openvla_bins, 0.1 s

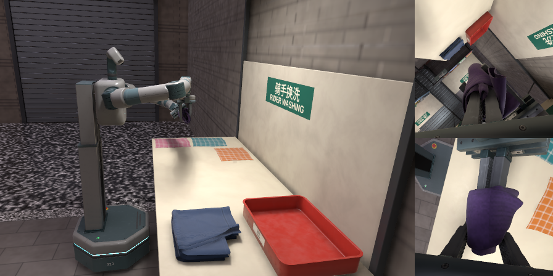R -155 -133 2031, -3 96 28, 93 -7 36, 52. L -160 -162 2038, 37 28 -89, 79 -60 14, 6. Base. Camera 775, 4 -96 -29

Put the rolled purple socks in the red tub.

128 128 128 129 128 128 98 128 128 128 128 128 128 1 128 128 128
